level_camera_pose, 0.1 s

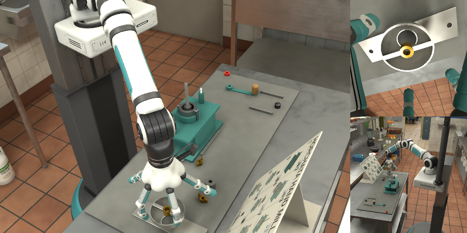R -81 773 618, 0 100 0, -27 0 -96, 121, tips 0 -68 147, 112 -37 129, 40 55 147, -40 56 147, -111 -36 131. Base. Camera 883, -5 63 78, 100 8 0
R480693405500600500473500404121t500500500i500500500m500500500r500500500l500500500 B500500500

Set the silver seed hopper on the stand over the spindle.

R480694405500600500473500404117t500503500m498497500r502497500l498499498
